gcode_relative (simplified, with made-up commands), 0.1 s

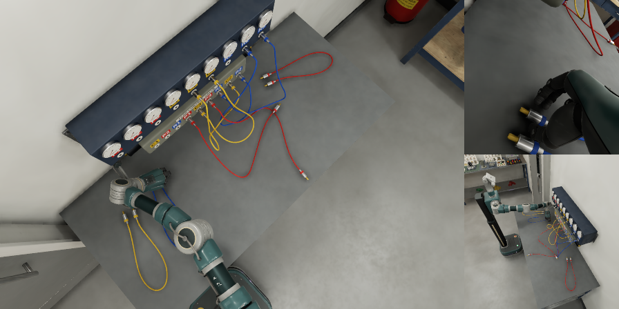R 687 -252 15, 9 -6 -99, -31 -95 3, 29, tips 15 25 124, 24 69 125, 6 69 125, -10 40 66, -22 39 59. Base. Camera 327 -328 1322, 16 -15 -97, -69 -72 0

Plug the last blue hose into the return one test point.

G91 G1 X0.0 Y0.0 Z0.0 A0.0 B0.0 C0.0 S20.9
M100 (index) 0.0 -0.9 0.0
